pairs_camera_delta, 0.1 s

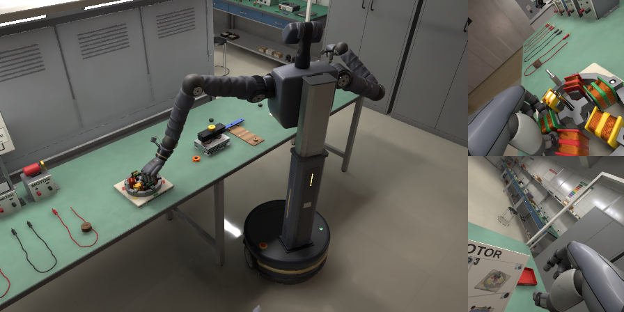R 584 -602 2350, 5 45 89, -14 -88 46, 22, tips 15 21 124, 15 73 126, 6 43 74, -10 41 66, -21 39 59. L -398 129 1785, -11 86 50, 68 -30 66, 17, tips 15 -24 124, 15 -69 126, 7 -45 63, -10 -43 56, -22 -42 51. Base. Camera 1997, 1 -81 -59

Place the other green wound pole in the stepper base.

R: position x=+0 y=+0 z=+0 grip=-1 thumb thumb_x=+0 thumb_y=-1 thumb_z=+0 index index_x=+0 index_y=+0 index_z=+0 middle middle_x=+0 middle_y=+0 middle_z=+0 ring ring_x=+0 ring_y=+0 ring_z=+0 little little_x=+0 little_y=+0 little_z=-1 | L: position x=+0 y=-2 z=-1 grip=+7 thumb thumb_x=+0 thumb_y=+6 thumb_z=+0 index index_x=+0 index_y=-5 index_z=+0 middle middle_x=+0 middle_y=+1 middle_z=+3 ring ring_x=+0 ring_y=+1 ring_z=+2 little little_x=+0 little_y=+1 little_z=+1 | base forward=+0 left=+0 turn_left=+0.0
